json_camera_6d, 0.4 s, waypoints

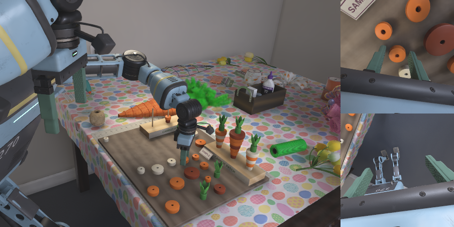R -186 -6 535, -5 89 46, -12 45 -88, 110. L 56 173 1140, -5 89 45, -27 42 -87, 47. Base. Camera 704, 5 -89 -46
{"right": {"position": [-0.186, -0.006, 0.535], "rotation": [0.991, 0.102, -0.085, -0.123, 0.451, -0.884], "gripper": 0.110}, "left": {"position": [0.056, 0.173, 1.140], "rotation": [0.962, 0.164, -0.219, -0.269, 0.422, -0.866], "gripper": 0.047}, "base": [0.000, 0.000, 0.000]}

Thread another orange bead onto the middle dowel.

{"right": {"position": [-0.186, -0.006, 0.535], "rotation": [0.991, 0.103, -0.085, -0.123, 0.451, -0.884], "gripper": 0.110}, "left": {"position": [0.056, 0.172, 1.141], "rotation": [0.961, 0.172, -0.215, -0.269, 0.423, -0.865], "gripper": 0.023}, "base": [0.000, 0.000, 0.000]}
